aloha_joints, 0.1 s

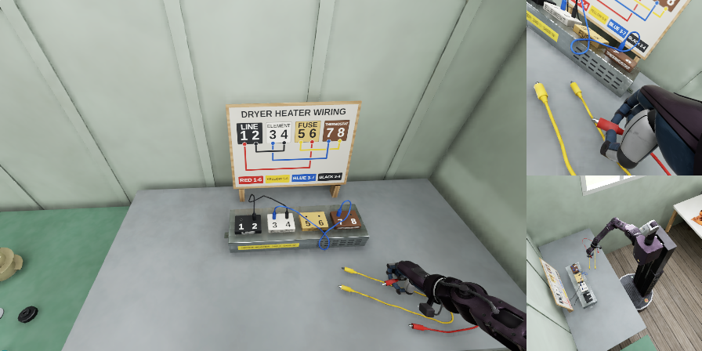R joints -3 66 -33 80 -53 13 126, 407 -388 862, 13 22 -97, 98 13 16, 3, tips 15 27 90, 15 47 92, 6 38 53, -8 35 48, -18 35 43. Torso joints 810. Base. Head -3 42. Camera 133 -8 1538, 74 -4 -67, -5 -100 0
[-0.044, 1.160, -0.581, 1.402, -0.925, 0.234, 2.199, 0.04, 0.015, 0.027, 0.090, 0.015, 0.047, 0.092, 0.006, 0.038, 0.053, -0.008, 0.035, 0.048, -0.018, 0.035, 0.043, 0.810, 0.000, 0.000, 0.000, -0.055, 0.735]

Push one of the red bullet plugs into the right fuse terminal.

[0.067, 1.211, -0.730, 1.503, -1.042, 0.106, 2.226, 0.00, 0.015, 0.033, 0.088, 0.016, 0.040, 0.088, 0.006, 0.038, 0.052, -0.009, 0.036, 0.047, -0.018, 0.034, 0.043, 0.810, 0.000, 0.000, 0.000, -0.055, 0.735]
